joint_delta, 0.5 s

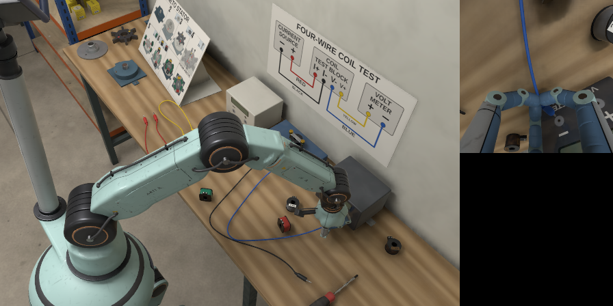R joints 29 45 79 12 41 -62, 540 -288 34, 16 0 -99, 89 43 14, 0, tips 0 -2 132, 8 7 133, -10 4 131. Torso joints 265. Base. Camera -86 -629 1173, 38 51 -77, 80 -60 0

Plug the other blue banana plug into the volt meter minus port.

R505489532564441436501t500504497i496495496m505499497 B500500500
